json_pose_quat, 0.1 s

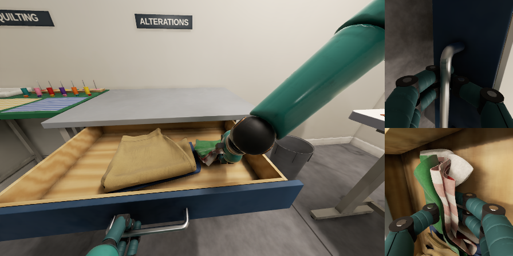R 550 -156 695, 69 -6 -72, -72 3 -70, 3, tips 0 -11 146, 12 9 148, -12 9 148. L 343 107 677, 85 0 -52, 52 -1 85, 0, tips 0 1 142, 12 -2 145, -12 -1 145. Base. Head -6 29. Camera 193 -9 991, 87 -9 -48, -10 -100 0
{"right": {"position": [0.550, -0.156, 0.695], "rotation": [0.250, -0.637, 0.673, -0.281], "gripper": 0.003, "thumb": [0.000, -0.011, 0.146], "index": [0.012, 0.009, 0.148], "middle": [-0.012, 0.009, 0.148]}, "left": {"position": [0.343, 0.107, 0.677], "rotation": [0.344, 0.620, 0.613, 0.349], "gripper": 0.000, "thumb": [0.000, 0.001, 0.142], "index": [0.012, -0.002, 0.145], "middle": [-0.012, -0.001, 0.145]}, "base": [0.000, 0.000, 0.000], "head": [-0.098, 0.499]}

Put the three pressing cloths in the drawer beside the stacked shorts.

{"right": {"position": [0.548, -0.165, 0.688], "rotation": [0.243, -0.658, 0.661, -0.265], "gripper": 0.000, "thumb": [0.000, 0.006, 0.139], "index": [0.012, -0.004, 0.142], "middle": [-0.012, -0.005, 0.142]}, "left": {"position": [0.341, 0.106, 0.677], "rotation": [0.344, 0.620, 0.613, 0.348], "thumb": [0.000, -0.018, 0.130], "index": [0.012, 0.014, 0.136], "middle": [-0.012, 0.015, 0.136]}}
